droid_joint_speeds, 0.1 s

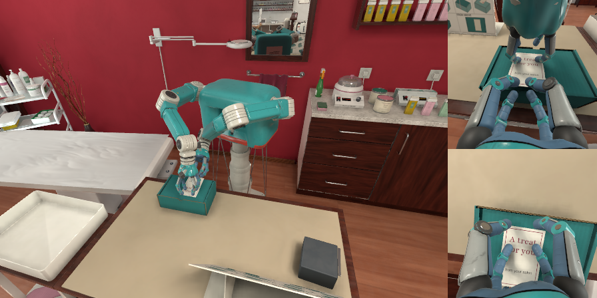R joints 106 14 -101 62 -77 57 -2, 562 54 107, 28 14 -95, -30 -92 -23, 52, tips 0 -32 123, 32 0 123, 0 33 123, -33 0 123. L joints 110 6 -108 103 -123 101 102, 455 23 111, 82 35 -45, 57 -53 63, 22, tips 0 16 123, 15 0 123, 0 -20 124, -19 0 124. Torso joints 397. Base. Camera 1094 604 817, -69 -46 -56, -53 85 -4

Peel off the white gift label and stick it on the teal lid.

[0.01, 0.00, 0.00, 0.01, 0.00, 0.00, 0.01, 0.52, 0.000, 0.000, 0.000, 0.000, 0.000, 0.000, 0.000, 0.000, 0.000, 0.000, 0.000, 0.000, 0.37, 0.20, -0.15, 0.61, 0.27, -0.09, 0.41, 0.85, 0.000, 0.000, 0.000, 0.000, 0.000, 0.000, 0.000, 0.014, -0.005, 0.019, 0.000, -0.001, -0.002, 0.000, 0.000, 0.00]
